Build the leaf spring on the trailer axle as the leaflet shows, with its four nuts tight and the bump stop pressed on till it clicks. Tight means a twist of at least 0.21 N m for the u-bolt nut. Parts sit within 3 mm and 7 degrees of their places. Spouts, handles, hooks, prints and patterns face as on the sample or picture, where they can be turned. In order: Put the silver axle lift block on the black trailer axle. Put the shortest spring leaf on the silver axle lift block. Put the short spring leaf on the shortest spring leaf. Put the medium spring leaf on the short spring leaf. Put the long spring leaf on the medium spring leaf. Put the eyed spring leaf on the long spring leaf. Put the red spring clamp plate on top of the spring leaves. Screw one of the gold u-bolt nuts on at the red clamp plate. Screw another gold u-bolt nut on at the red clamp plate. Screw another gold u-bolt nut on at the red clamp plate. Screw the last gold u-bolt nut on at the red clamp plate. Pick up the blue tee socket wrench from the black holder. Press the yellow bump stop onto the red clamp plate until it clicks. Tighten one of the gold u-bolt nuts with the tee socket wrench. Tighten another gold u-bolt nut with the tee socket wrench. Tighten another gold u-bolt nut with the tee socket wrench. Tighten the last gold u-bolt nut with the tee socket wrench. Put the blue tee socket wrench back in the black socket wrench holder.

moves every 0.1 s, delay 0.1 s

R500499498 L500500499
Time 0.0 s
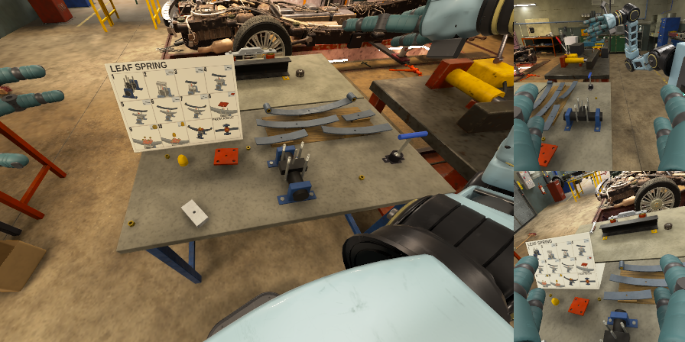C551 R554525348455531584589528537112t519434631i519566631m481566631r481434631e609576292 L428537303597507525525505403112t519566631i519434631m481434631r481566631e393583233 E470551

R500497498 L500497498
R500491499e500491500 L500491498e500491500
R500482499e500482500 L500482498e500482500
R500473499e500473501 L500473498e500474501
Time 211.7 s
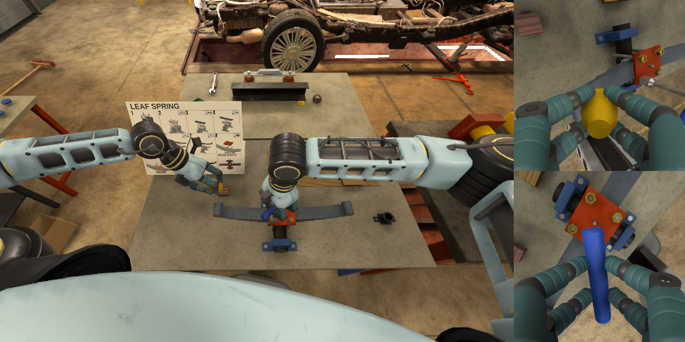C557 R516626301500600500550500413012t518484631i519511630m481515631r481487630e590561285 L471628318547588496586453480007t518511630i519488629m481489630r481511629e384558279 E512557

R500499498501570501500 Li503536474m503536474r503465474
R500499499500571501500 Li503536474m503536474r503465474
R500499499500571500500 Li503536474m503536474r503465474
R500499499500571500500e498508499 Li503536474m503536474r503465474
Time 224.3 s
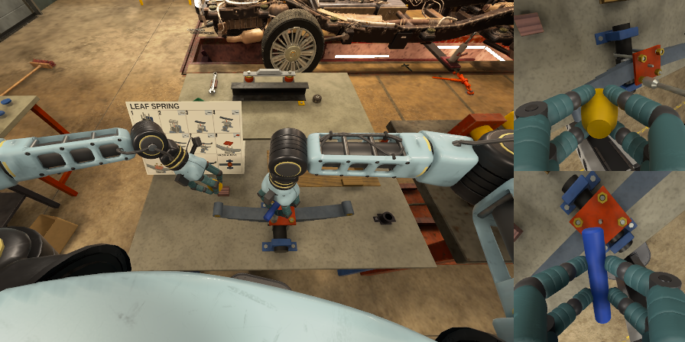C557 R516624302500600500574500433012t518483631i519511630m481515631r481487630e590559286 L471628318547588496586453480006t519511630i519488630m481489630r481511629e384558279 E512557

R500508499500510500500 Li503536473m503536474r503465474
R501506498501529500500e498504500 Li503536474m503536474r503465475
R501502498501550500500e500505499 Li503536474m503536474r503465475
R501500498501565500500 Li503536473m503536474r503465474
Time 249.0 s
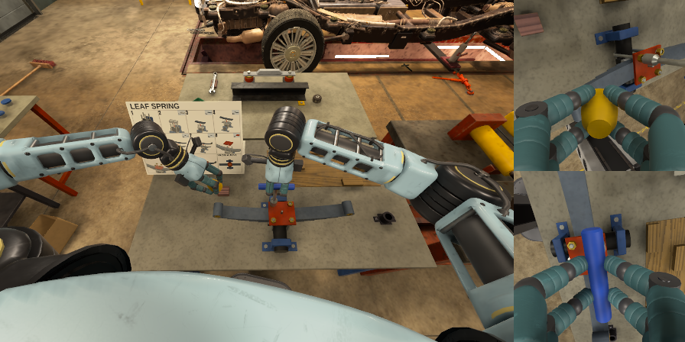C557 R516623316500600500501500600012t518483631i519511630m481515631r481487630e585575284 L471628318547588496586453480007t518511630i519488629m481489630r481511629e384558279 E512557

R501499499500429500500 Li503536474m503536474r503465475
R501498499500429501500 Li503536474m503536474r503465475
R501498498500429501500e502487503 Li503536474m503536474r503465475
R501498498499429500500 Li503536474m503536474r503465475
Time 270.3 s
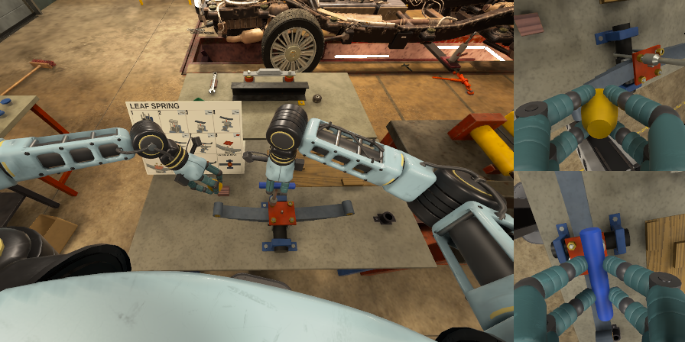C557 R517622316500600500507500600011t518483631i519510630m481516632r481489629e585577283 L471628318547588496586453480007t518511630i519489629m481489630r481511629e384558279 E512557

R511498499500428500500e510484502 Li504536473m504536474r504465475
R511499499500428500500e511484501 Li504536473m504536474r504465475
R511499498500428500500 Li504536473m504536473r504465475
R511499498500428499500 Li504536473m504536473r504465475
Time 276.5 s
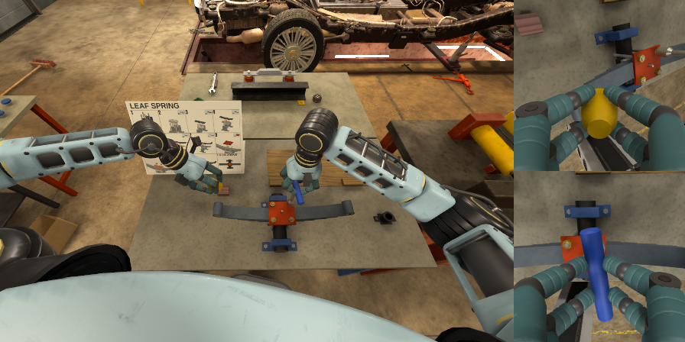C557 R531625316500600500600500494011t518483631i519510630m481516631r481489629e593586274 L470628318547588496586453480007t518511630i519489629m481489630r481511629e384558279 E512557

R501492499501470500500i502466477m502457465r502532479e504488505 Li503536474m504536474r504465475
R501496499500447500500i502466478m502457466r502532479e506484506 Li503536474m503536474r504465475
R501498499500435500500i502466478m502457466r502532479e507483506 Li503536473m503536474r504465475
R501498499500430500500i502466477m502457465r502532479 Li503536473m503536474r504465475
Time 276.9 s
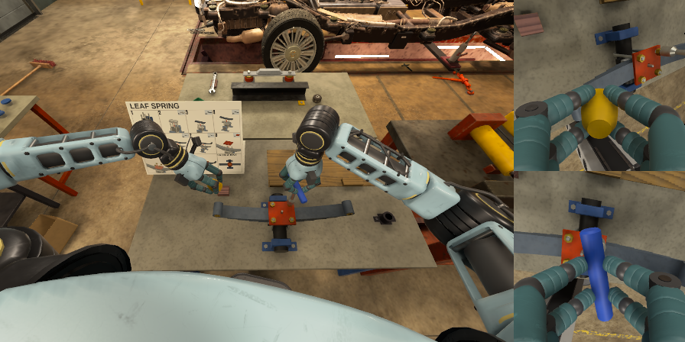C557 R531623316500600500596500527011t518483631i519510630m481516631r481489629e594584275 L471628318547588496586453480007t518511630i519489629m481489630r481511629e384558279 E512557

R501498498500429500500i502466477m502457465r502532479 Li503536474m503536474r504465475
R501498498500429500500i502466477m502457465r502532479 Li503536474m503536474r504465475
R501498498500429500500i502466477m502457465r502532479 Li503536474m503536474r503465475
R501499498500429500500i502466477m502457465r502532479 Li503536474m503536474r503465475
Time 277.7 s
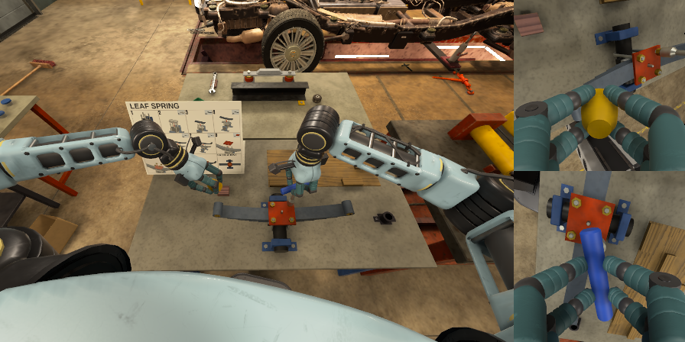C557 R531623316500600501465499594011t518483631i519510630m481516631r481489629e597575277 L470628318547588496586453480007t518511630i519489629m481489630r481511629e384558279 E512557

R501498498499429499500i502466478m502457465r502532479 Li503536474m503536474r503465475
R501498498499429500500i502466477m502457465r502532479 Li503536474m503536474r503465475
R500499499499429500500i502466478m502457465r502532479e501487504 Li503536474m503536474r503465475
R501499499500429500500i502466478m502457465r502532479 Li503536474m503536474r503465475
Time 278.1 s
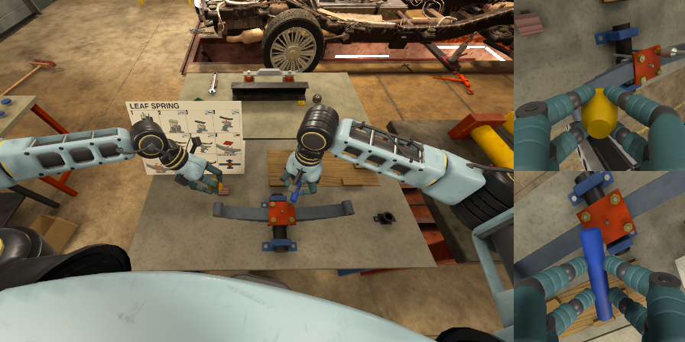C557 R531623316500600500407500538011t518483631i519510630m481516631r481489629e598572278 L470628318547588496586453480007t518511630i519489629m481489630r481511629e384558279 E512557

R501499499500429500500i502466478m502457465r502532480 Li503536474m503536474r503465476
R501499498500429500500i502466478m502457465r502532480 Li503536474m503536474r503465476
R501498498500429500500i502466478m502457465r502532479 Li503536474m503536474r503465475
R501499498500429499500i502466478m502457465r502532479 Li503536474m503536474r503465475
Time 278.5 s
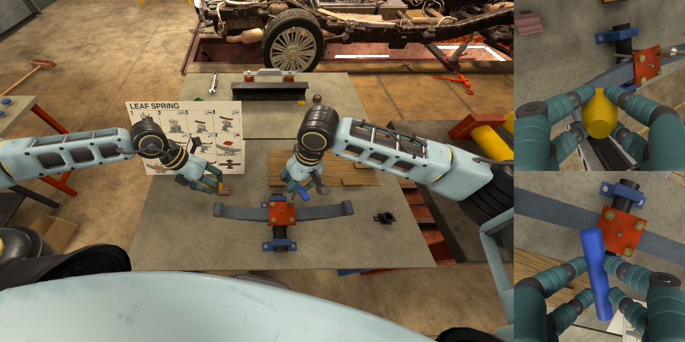C557 R531623316500600500410500457011t518483631i519510630m481515631r481489629e598568279 L470628318547588496586453480007t518511630i519489629m481489630r481511629e384558279 E512557

R501499498500429499500i502466478m502457465r502532479 Li503536474m503536474r503465475
R500498499500429500500i502466478m502457465r502532479 Li503536474m503536474r503465475
R500498499500429500500i502466478m502457465r502532479e501490502 Li503536474m503536474r503465475
R501499499500429500500i502466478m502457465r502532479 Li503536474m503536474r503465475
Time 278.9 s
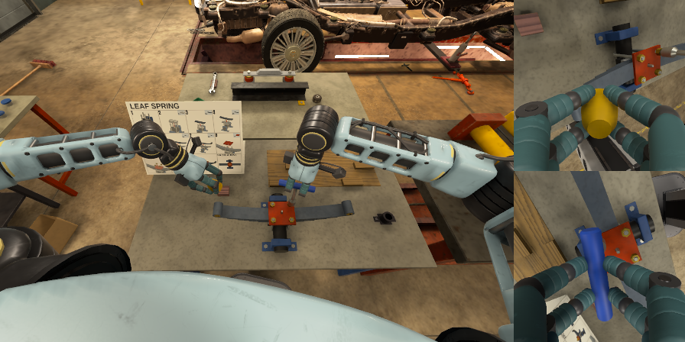C557 R531623316500600500471500404011t518483631i519510630m481515631r481489629e599566279 L470628318547588496586453480007t518511630i519489629m481489630r481511629e384558279 E512557

R501499498500429500500i502466478m502457465r502532480 Li503536474m503536474r503465475
R501499498500440500500i502466478m502457465r502532480 Li503536474m503536474r503465475
R501498498500461500500i502466478m502457465r502532480 Li503536474m503536474r503465475
Ri502466478m502457465r502532479 Li503536474m503536474r503465475
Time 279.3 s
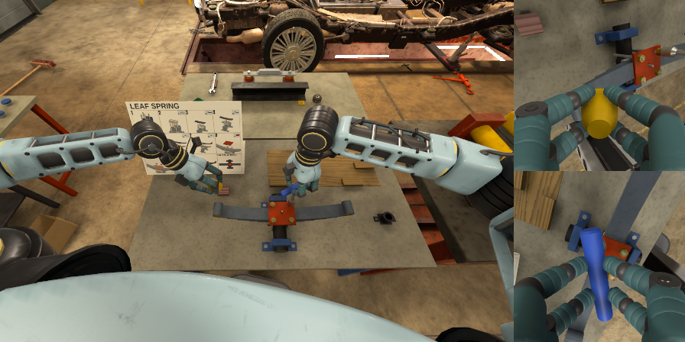C557 R531623316500600500545500411011t518483631i519510630m481515631r481489629e599563280 L470628318547588496586453480007t518511630i519489629m481489630r481511629e384558279 E512557

Ri502466478m502457465r502532479 Li503536474m503536474r503465475
Ri502467478m502457465r502532479 Li503536474m503536474r503465475
Ri502467478m502457465r502532480 Li503536474m503536474r503465475
R500499499i502467478m502457464r502532479 Li503536474m503536474r503465475
R499500498501503500500i502467478m502457464r502532479 Li503536474m503536474r503465475
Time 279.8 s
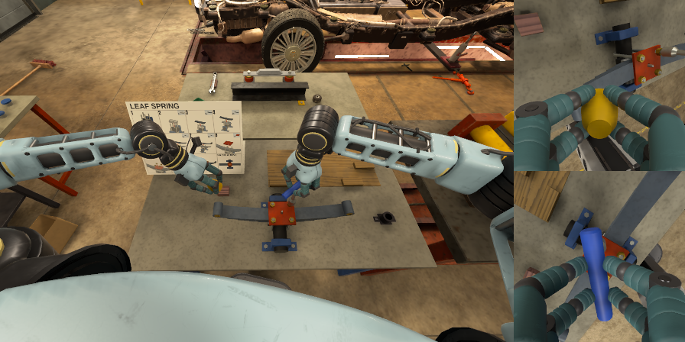C557 R531623316500600500553500415011t518483631i519510630m481515631r481489629e599563280 L470628318547588496586453480007t518511630i519489629m481489630r481511629e384558279 E512557

R497500498501506500500i502467478m502457464r502532479 Li503536474m503536474r503465475
Ri502467478m502457465r502532479 Li503536474m503536474r503465475
R499500498500503500500i502467478m502457465r502533479 Li503536474m503536474r503465475
R500503499i502467478m502457465r502533479 Li503536474m503536474r503465475
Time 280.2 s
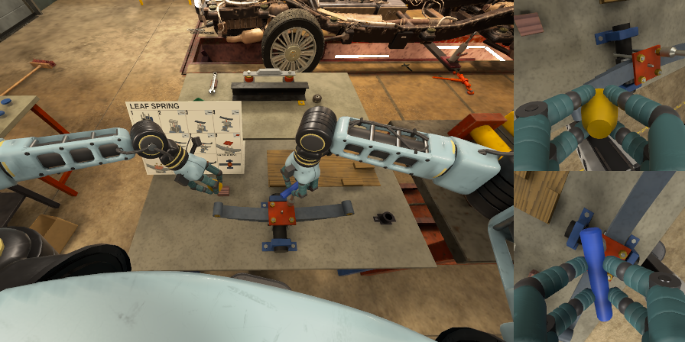C557 R530623316500600501549501413011t518483631i519510630m481515631r481489629e598563280 L470628318547588496586453480007t518511630i519489629m481489630r481511629e384558279 E512557

R501506499500503500500i502467479m502457465r502532480 Li503536474m503536474r503465475
R501506498500521500500i502467479m502457465r502532480 Li503536474m503536474r503465475
R501503498500543500500i502467479m502457465r502533480 Li503536474m503536474r503465475
R501501498500560501500i502467479m502457465r502533480e500505499 Li503536474m503536474r503465475
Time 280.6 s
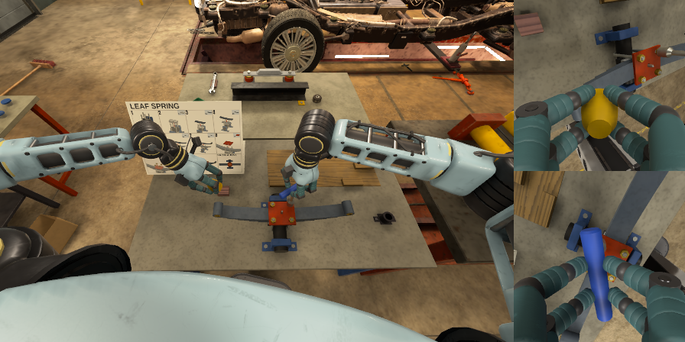C557 R530625316500600500537500407011t518483631i519510630m481515631r481489629e598564280 L470628318547588496586453480007t518511630i519489629m481489630r481511629e384558279 E512557

R501500498501568500500i502467479m502457465r502532480 Li503536474m503536474r503465475
R502499498501570500500i502467478m502457464r502533479 Li503536474m503536474r503465475
R502499498500571500500i502467478m502457464r502533479 Li503536474m503536474r503465475
R501499499500571501500i502467478m502457464r502533479 Li503536474m503536474r503465475
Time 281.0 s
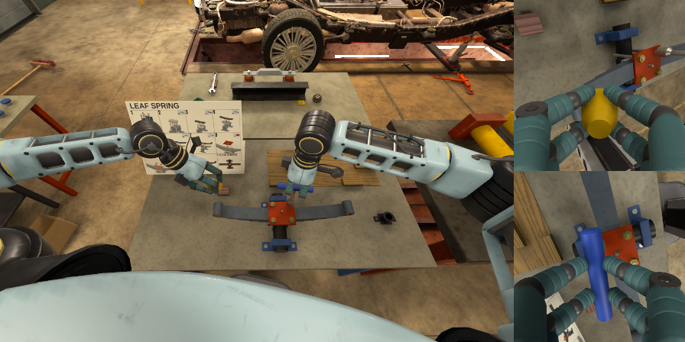C557 R530625316500600501462501408011t518483631i519510630m481515631r481489629e598566280 L470628318547588496586453480007t518511630i519489629m481489630r481511629e384558279 E512557

R501499499500571500500i502467479m502457465r502532480 Li503536474m503536474r503465475
R501499499500571500500i502467479m502457465r502532480e498507499 Li503536474m503536474r503465475
R501499499500571500500i502467479m502457465r502532480 Li503536474m503536474r503465475
R500499499500571500500i502467478m502457464r502533479 Li503536474m503536474r503465475
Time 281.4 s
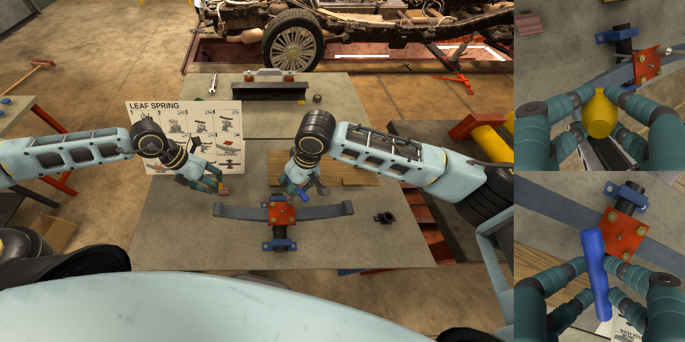C557 R530625316500600501406500466011t518483631i519510630m481515631r481489629e598570279 L470628318547588496586453480007t518511630i519489629m481489630r481511629e384558278 E512557

R500499499500570500500i502467478m502457464r502533479 Li503536474m503536474r503465475
R500499499500570501500i502467479m502457464r502533479 Li503536474m503536474r503465475
R501499499500571501500i502467479m502457464r502533479 Li503536474m503536474r503465475
R501499499501571501500i502467479m502457465r502532480e498509497 Li503536474m503536474r503465475
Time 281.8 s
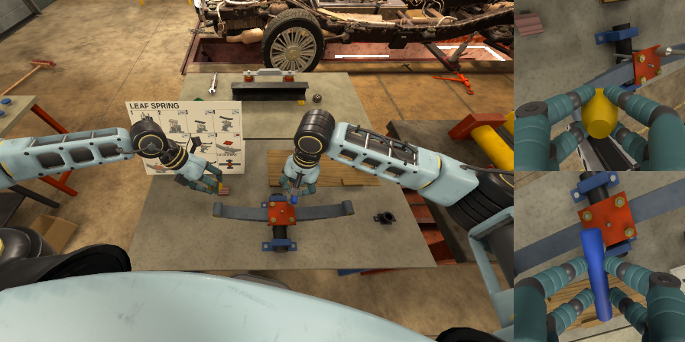C557 R530625316500600500411500545011t518483631i519510630m481515631r481489629e597573278 L470628318547588496586453480007t518511630i519489629m481489630r481511629e384558279 E512557

R501499499500571500500i502467479m502457464r502532480 Li503536474m503536474r503465475
R500499499500571500500i502467479m502457464r502533479 Li503536474m503536474r503465475
R501499499501571500500i503467479m502457464r502533479 Li503536474m503536474r503465475
R501499499501571501500i503467479m502457464r503533479 Li503536474m503536474r503465475
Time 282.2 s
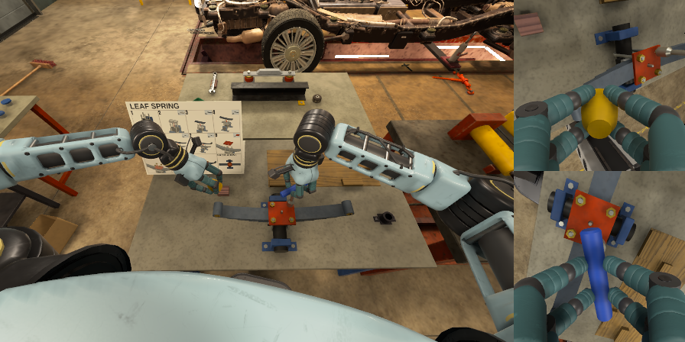C557 R530626316501600500473501596011t518483631i519510630m481515631r481489629e596577277 L470628318547588496586453480007t518511630i519489629m481489630r481511629e384558279 E512557

R501499499501571501500i503467479m502457464r503532480e498511496 Li503536474m503536474r503465475
R501499499501571501500i503467479m502457464r503532480 Li503536474m503536474r503465475
R502499499501571500500i503467479m502457464r503532480 Li503536474m503536474r503465475
R502499499501571500500i503467479m502457464r503532480 Li503536474m503536474r503465475
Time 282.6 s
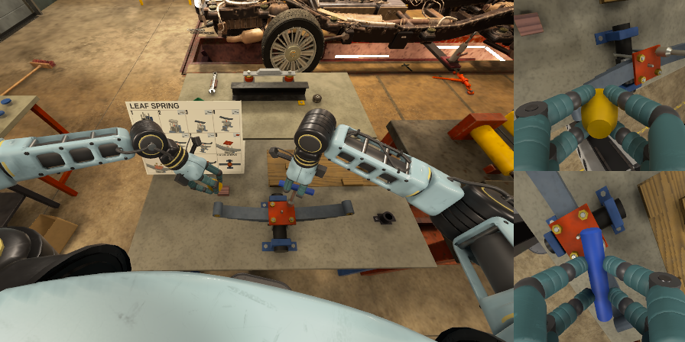C557 R531625316500600500553500585011t518483631i519510630m481515631r481489629e595581276 L470628318547588496586453480007t518511630i519489629m481489630r481511629e384558279 E512557

R501499498501571500500i503467479m502457464r503532480e499506497 Li503536474m503536474r503465475
R501499498501571500500i503467479m502457464r503532480e500503498 Li503536474m503536474r503465475
R501498498501568500500i503467479m502457464r503532480 Li503536474m503536474r503465475
R502494499501548500500i503467479m502457464r503532480 Li503536474m503536474r503465475
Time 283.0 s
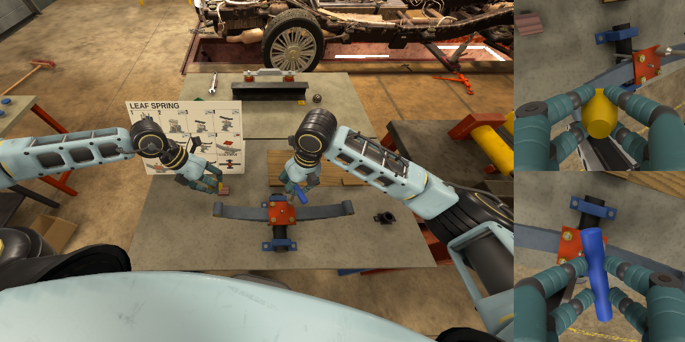C557 R531625316500600500598500519011t518483631i519510630m481515631r481489629e594584275 L471628318547588496586453480007t518511630i519489629m481489630r481511629e384558279 E512557

R501490499501520500500i503467479m502457464r503532480 Li503536474m503536474r503465475
R501490499501485500500i503467479m502457464r503532480 Li503536474m503536474r503465475
R501493499501457500500i503467479m502457464r503532480 Li503536474m503536474r503465475
R501497498500439500500i503467479m502457464r503533479e506485505 Li503536474m503536474r503465475
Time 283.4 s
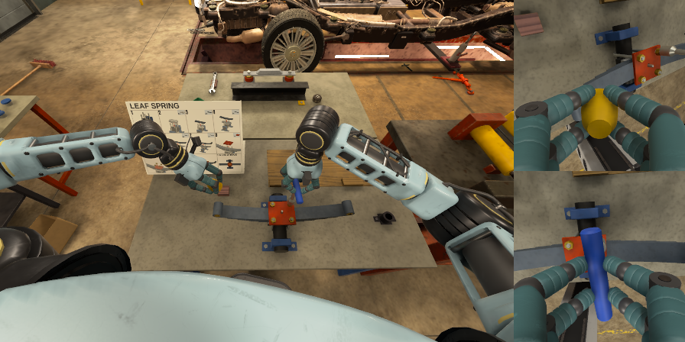C557 R531623316500600500600500502011t518483631i519510630m481515631r481488629e593584274 L471628318547588496586453480007t518511630i519489629m481489630r481511629e384558279 E512557

R501498498500432500500i503467479m502457464r503533479 Li503536474m503536474r503465475
R501499498500430500500i503467479m502457464r503533479 Li503536474m503536474r503465475
R501499498500429500500i503467479m502457464r503533479 Li503536474m503536474r503465475
R501499499500429500500i503467479m502457464r503533479 Li503536474m503536474r503465475
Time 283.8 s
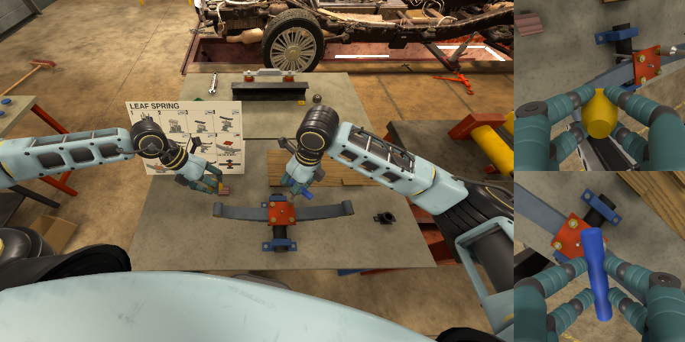C557 R531623316500600500570500571011t518483631i519510630m481515631r481489629e595580276 L470628318547588496586453480007t518511630i519489629m481489630r481511629e384558279 E512557

R501498499500429500500i503467479m502457464r503533479e504485505 Li503536474m503536474r503465475
R501499498500429500500i503467479m502457464r503533479 Li503536474m503536474r503465475
R501498498500429500500i503467479m502457464r503533479 Li503536474m503536474r503465475
R501498498500429500500i503467479m502457464r503533479 Li503536474m503536474r503465475
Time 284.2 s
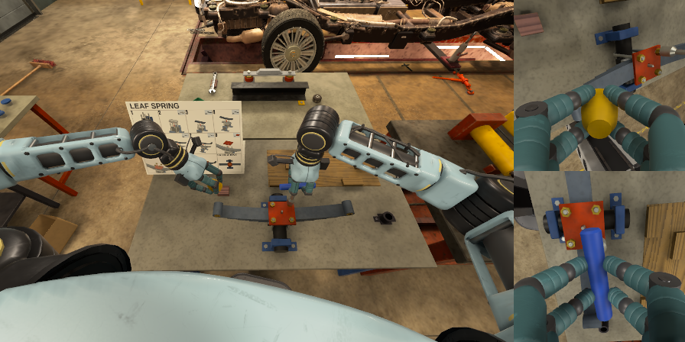C557 R531623316500600500495499600011t518483631i519510630m481515631r481489629e597575277 L470628318547588496586453480007t518511630i519489629m481489630r481511629e384558279 E512557

R501499498499429499500i503467479m502457464r503533479 Li503536474m503536474r503465475
R501499499500429499500i503467479m502457464r503533479 Li503536474m503536474r503465475
R500499499500429500500i503467479m502457464r503533479e501487504 Li503536474m503536474r503465475
R500498499500429500500i503467479m502457464r503533479 Li503536474m503536474r503465475
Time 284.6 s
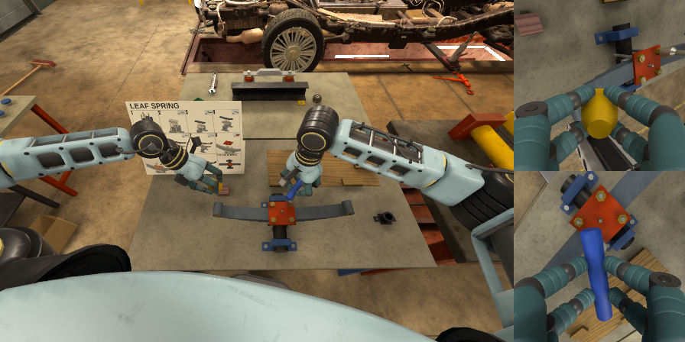C557 R531623316500600500423500564011t518483631i519510630m481515631r481489629e598572278 L470628318547588496586453480007t518511630i519489629m481489630r481511629e384558279 E512557

R501498498499429500500i503467479m502457464r503533479 Li503536474m503536474r503465475
R501498498500429499500i503467479m502457464r503533479 Li503536474m503536474r503465475
R501499498500429499500i503467479m502457464r503533479 Li503536474m503536474r503465475
R501499499500429500500i503467479m502457464r503533479 Li503536474m503536474r503465475
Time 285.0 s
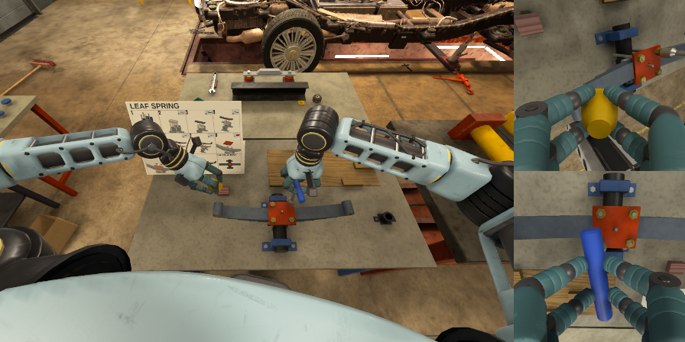C557 R531623316500600500401500486011t518483631i519510630m481515631r481488629e598569279 L470628318547588496586453480007t518511630i519489629m481489630r481511629e384558279 E512557

R501499499500429500500i503467479m502457464r503533479 Li503536474m503536474r503465475
R501499499500429500500t500529484i503467479m502457464r503533479e501490502 Li503536474m503536474r503465475
R501498498500429499500i503467479m502457464r503533479 Li503536474m503536474r503465475
R501499498500429499500i503467480m502457464r503533480 Li503536474m503536474r503465475
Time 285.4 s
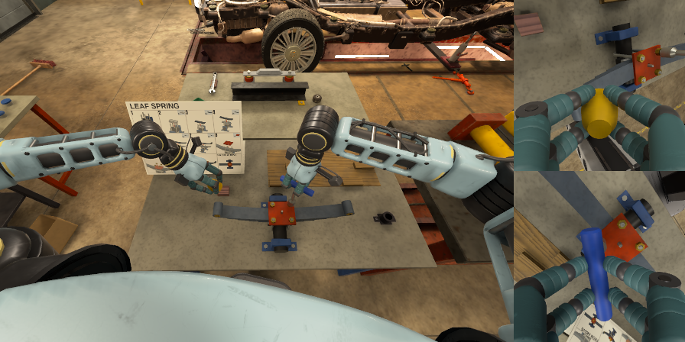C557 R531623316500600500443500418011t518483631i519510630m481515631r481488629e599566279 L470628318547588496586453480007t518511630i519489629m481489630r481511629e384558279 E512557

R501498498500429499500i503467480m502457464r503533480 Li503536474m503536474r503465475
R501499498500429500500i503467480m502457464r503533479 Li503536474m503536474r503465475
R500498498500431500500i503467479m502457464r503533479 Li503536474m503536474r503465475
R501499499500450500500i503467479m502457464r503533479 Li503536474m503536474r503465475
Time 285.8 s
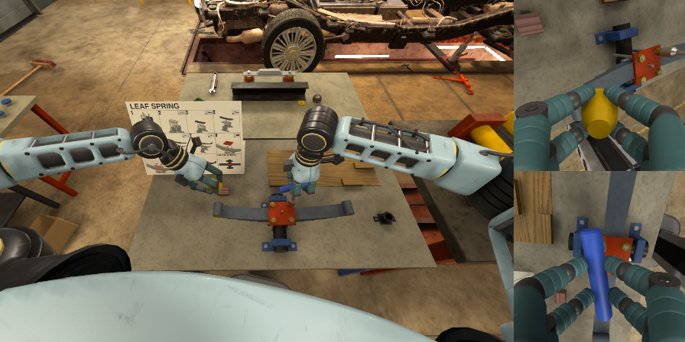C557 R531623316500600500522500403011t518483631i519510630m481515631r481488629e599564280 L470628318547588496586453480007t518511630i519489629m481489630r481511629e384558279 E512557

R501499499500472500500i503467479m502457464r503533479 Li503536474m503536474r503465475
Ri503467479m502457464r503533479 Li503536474m503536474r503465475
Ri503467480m502457464r503533479 Li503536474m503536474r503465475
Ri503467480m502457464r503533479 Li503536474m503536474r503465475
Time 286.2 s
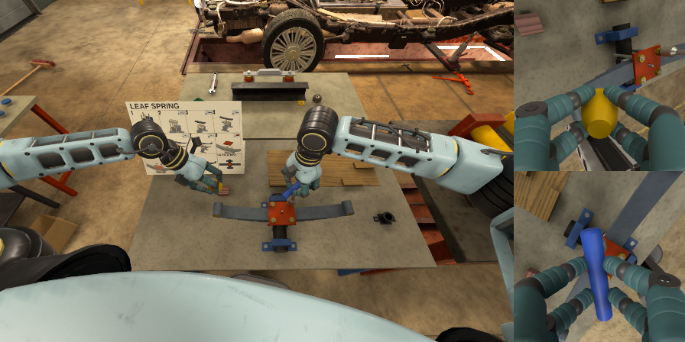C557 R531623316500600500554500416011t518483631i519510630m481515631r481488629e599563280 L470628318547588496586453480007t518511630i519489629m481489630r481511629e384558279 E512557

Ri503467480m502457464r503533479 Li503536474m503536474r503465475
R500499498500502500500i503467479m502457464r503533479 Li503536474m503536474r503465475
R498500498500505500500i503467479m502457464r503533479 Li503536474m503536474r503465475
R497500498500506500500i503467479m502457464r503533479 Li503536474m503536474r503465475
Ri503467480m502457464r503533479 Li503536474m503536474r503465475
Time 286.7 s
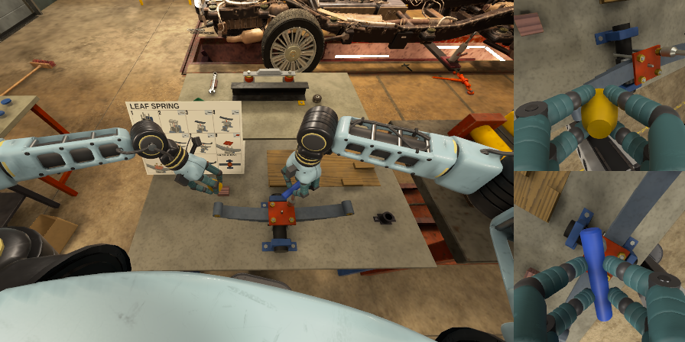C557 R531623316500600500552500415011t518483631i519510630m481515631r481488629e599563280 L470628318547588496586453480007t518511630i519489629m481489630r481511629e384558279 E512557

R499501499i503467480m502457464r503533479 Li503536474m503536474r503465475
R500504499i503467479m502457463r503533479 Li503536474m503536474r503465475
R501506498500511500500i503467479m502457463r503533479e500501500 Li503536474m503536474r503465475
R501505498501532500500i503467480m502457464r503533479e499503500 Li503536474m503536474r503465475
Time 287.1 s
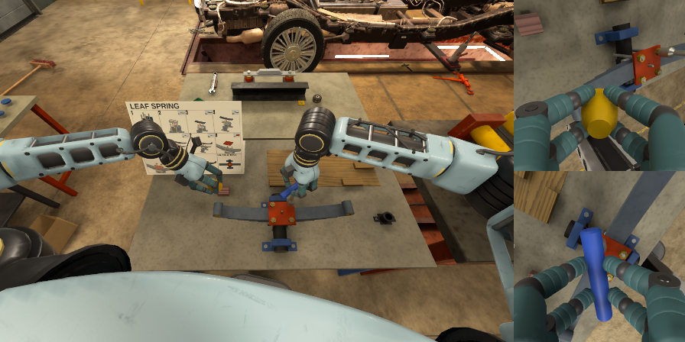C557 R530624316500600500549500413011t518483631i519510630m481515631r481488629e598564280 L470628318547588496586453480007t518511630i519489629m481489630r481511629e384558279 E512557

R501502498501553500500i503467480m502457464r503533479e500504499 Li503536474m503536474r503465475
R501500498501565501500i503467480m502457464r503533479 Li503536474m503536474r503465475
R501499498500569501500i503467479m502457464r503533479 Li503536474m503536474r503465475
R502499498500570500500i503467479m502457464r503533479 Li503536474m503536474r503465475
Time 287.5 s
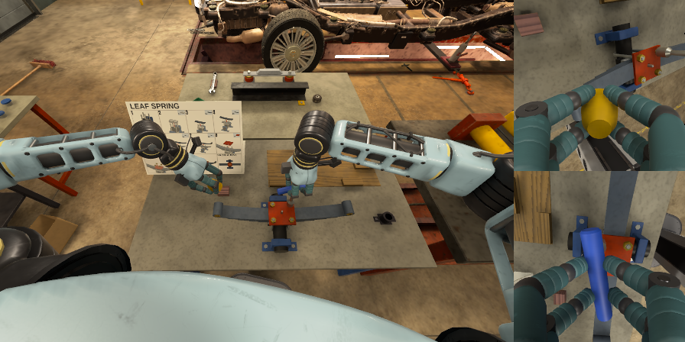C557 R530626316500600501502501400011t518483631i519510630m481515631r481488629e598565280 L470628318547588496586453480007t518511630i519489629m481489630r481511629e384558279 E512557

R502499498500571500500i503467479m502457464r503533479 Li503536474m503536474r503465475
R501499498500571500500i503467479m502457464r503533479e499507499 Li503536474m503536474r503465475
R501499499500571500500i503467479m502457463r503532479 Li503536474m503536474r503465475
R501499499500571501500i503467479m502457463r503532479 Li503536474m503536474r503465475
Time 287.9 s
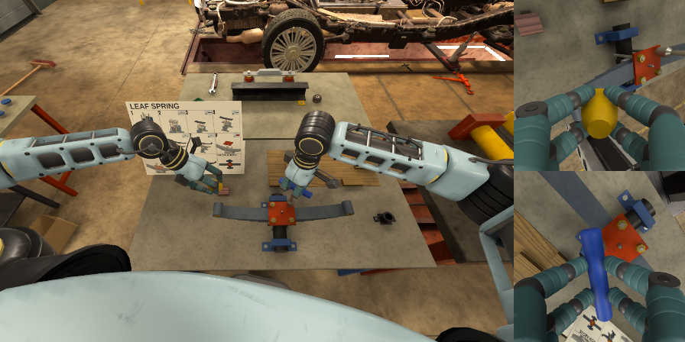C557 R530626316500600501428501430011t517483631i519510630m481515631r481488629e598568279 L470628318547588496586453480007t518511630i519489629m481489630r481511629e384558279 E512557

R500499499500571501500i503467480m502457464r503532480 Li503536474m503536474r503465475
R500499499500571500500i503467480m502457464r503533480 Li503536474m503536474r503465475
R500499499500571500500i503467479m502457464r503533479e497508499 Li503536474m503536474r503465475
R500499499500571500500i503467479m502457463r503533479 Li503536474m503536474r503465475
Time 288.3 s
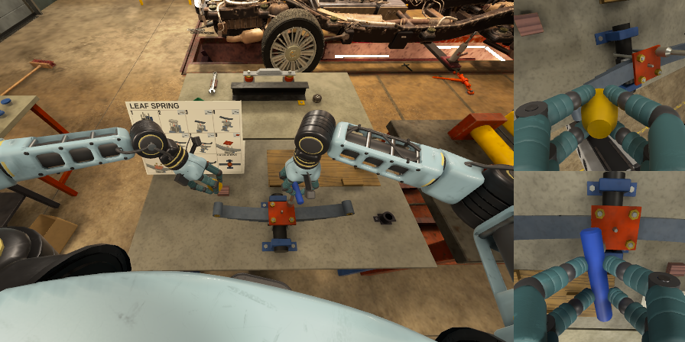C557 R530626316500600500400500506011t517483631i519510630m481515631r481488629e597571279 L470628318547588496586453480007t518511630i519489629m481489630r481511629e384558279 E512557

R500499499500571501500i503467479m502457463r503533479 Li503536474m503536474r503465475
R501499499501571501500i503467479m502457464r503532480 Li503536474m503536474r503465475
R501499499501571501500i503467479m502457464r503532480 Li503536474m503536474r503465475
R501499499501571501500i503467479m502457464r503532480e497510497 Li503536474m503536474r503465475
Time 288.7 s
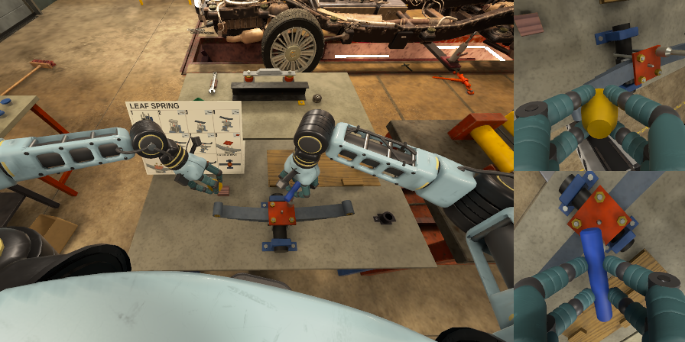C557 R530626316500600500437500577011t517483631i519510630m481515631r481488629e597574278 L470628318547588496586453480007t518511630i519489629m481489630r481511629e384558279 E512557

R501499500500571500500i503467479m502457464r503532480 Li503536474m503536474r503465475
R501499499500571500500i503467479m502457464r503532480 Li503536474m503536474r503465475
R501499499501571500500i503467479m502457464r503532480 Li503536474m503536474r503465475
R502499499501571500500i503467479m502457463r503533479 Li503536474m503536474r503465475
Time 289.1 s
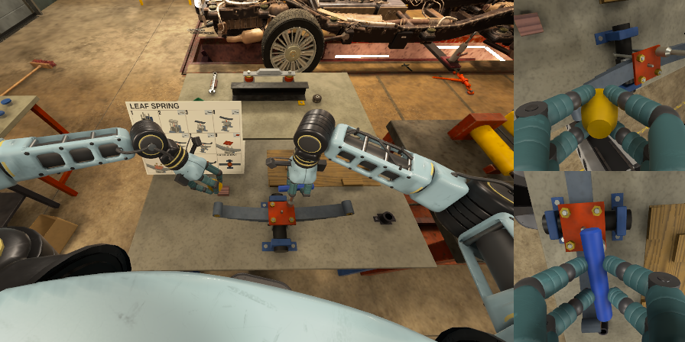C557 R531626316500600500514500599011t517483631i519510630m481515631r481488629e595578277 L470628318547588496586453480007t518511630i519489629m481489630r481511629e384558279 E512557

R502499499501571501500i503467479m502457464r503533480e497512495 Li503536474m503536474r503465475
R502499499501571501500i503467479m502457464r503532480 Li503536474m503536474r503465475
R502499498501571500500i503467479m502457464r503532480 Li503536474m503536474r503465475
R501499498501571500500i503467479m502457464r503532480 Li503536474m503536474r503465475
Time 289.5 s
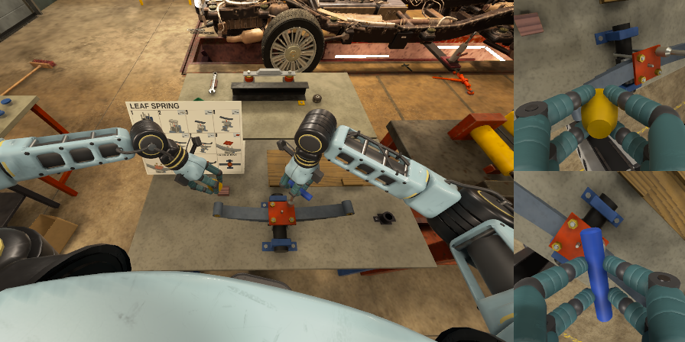C557 R531626316500600499582501557011t517483631i519510630m481515631r481488629e594583275 L471628318547588496586453480007t518511630i519489629m481489630r481511629e384558279 E512557

R501497498501559500500i503467479m502457464r503532480 Li503536474m503536474r503465475
R501491498i503467479m502457464r503532480 Li503536474m503536474r503465475
R501488498501503500500i503467479m502457464r503532480e501494503 Li503536474m503536474r503465475
R501490499501470499500i503467479m502457463r503532480e506484507 Li503536474m503536474r503465475
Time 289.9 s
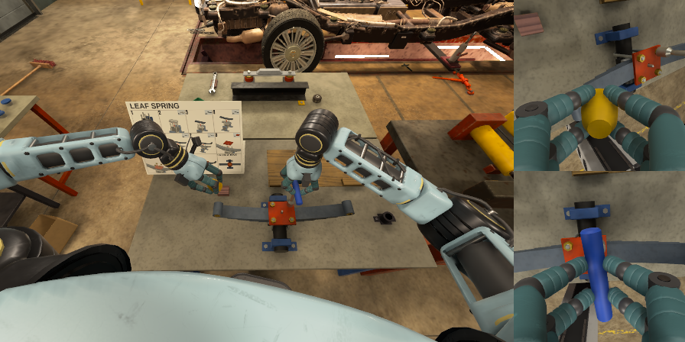C557 R531625316499600500600500491011t517483631i519510630m481515631r481488629e592587273 L471628318547588496586453480007t518511630i519489629m481489630r481511629e384558279 E512557

R501495499500446499500i503467479m502457463r503533479e510475510 Li503536474m503536474r503465475
R501498499500434500500i503467479m502457463r503533479e510475509 Li503536474m503536474r503465475
R501499499500430500500i503467479m502457463r503533479 Li503536474m503536474r503465475
R501499498499430500500i503467479m502457463r503533479 Li503536474m503536474r503465475
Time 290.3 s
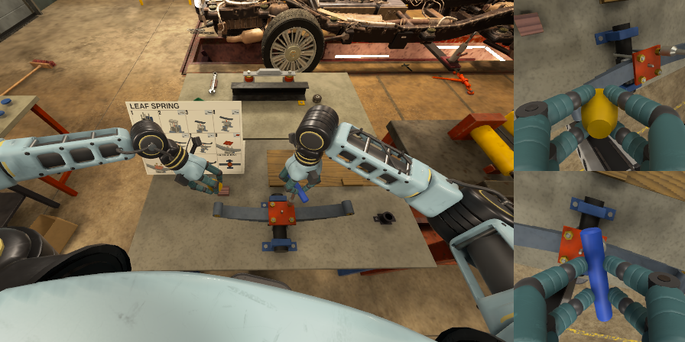C557 R531623316500600500593500538011t517483631i519510630m481515631r481488629e595581276 L471628318547588496586453480007t518511630i519489629m481489630r481511629e384558279 E512557

R501498498499429500500i503467479m502457463r503533479 Li503536474m503536474r503465475
R501498498499429500500i503467479m502457463r503533479 Li503536474m503536474r503465475
R501498498500429500500i503467479m502457463r503533479e504488503 Li503536474m503536474r503465475
R501499498500429500500i503467479m502457463r503533479 Li503536474m503536474r503465475
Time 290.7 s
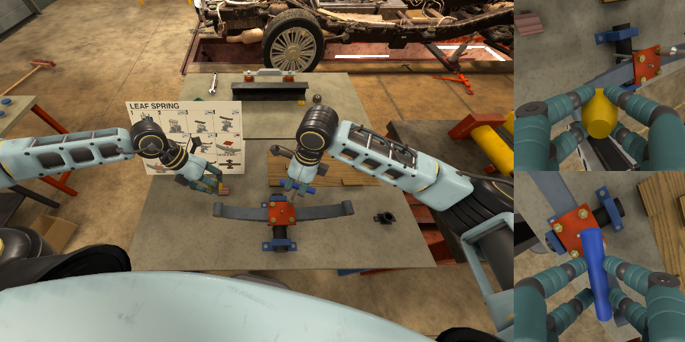C557 R531623316500600500535500594011t517483631i519510630m481515631r481488629e596577277 L470628318547588496586453480007t518511630i519489629m481489630r481511629e384558279 E512557

R501499499500429500500i503467479m502457463r503533479 Li503536474m503536474r503465475
R501499499499429500500i503467479m502457463r503533479e504487503 Li503536474m503536474r503465475
R501498499500430500500i503467479m502457463r503533479 Li503536474m503536474r503465475
R501499498500430500500i503467479m502457463r503533479 Li503536474m503536474r503465475
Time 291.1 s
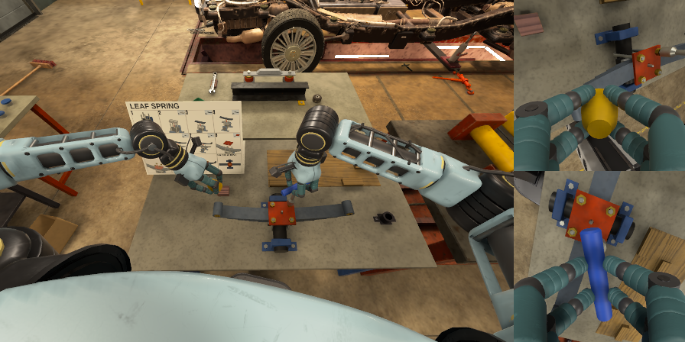C557 R531623316500600500455500589011t517483631i519510630m481515631r481488629e597573278 L470628318547588496586453480007t518511630i519489629m481489630r481511629e384558279 E512557

R501499498500429500500i503467479m502457463r503533479 Li503536474m503536474r503465475
R501499498499429500500i503467479m502457463r503533479 Li503536474m503536474r503465475
R501498499499429499500i503467479m502457463r503533479 Li503536474m503536474r503465475
R501498498500429499500i503467479m502457463r503533479e500490503 Li503536474m503536474r503465475
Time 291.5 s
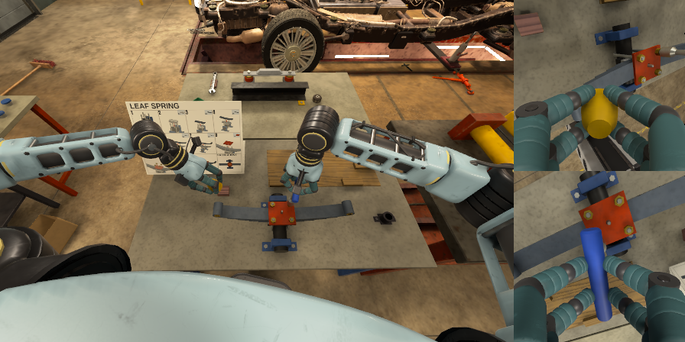C557 R531623316500600500404500527011t517483631i519510630m481515631r481488629e598569279 L470628318547588496586453480007t518511630i519489629m481489630r481511629e384558279 E512557

R500498499500429500500i503467479m502457463r503533479 Li503536474m503536474r503465475
R500499498500429500500i503467479m502457463r503533479 Li503536474m503536474r503465475
R501499498500429500500i503467479m502457463r503533479 Li503536474m503536474r503465475
R501499498500429500500i503467479m502457463r503533479e501490502 Li503536474m503536474r503465475
